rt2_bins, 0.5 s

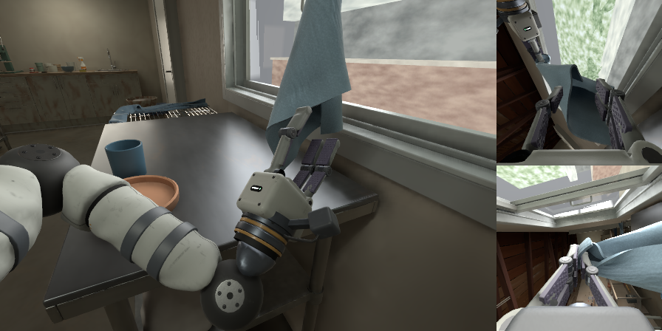R 573 52 435, 83 54 13, 2 22 -98, 3. L 483 62 179, 79 -21 57, 43 -47 -77, 56. Head 21 25. Camera 143 32 284, 85 32 -43, 35 -94 0

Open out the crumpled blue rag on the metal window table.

0 128 128 128 128 128 128 254 128 128 128 128 128 128 136 128 128
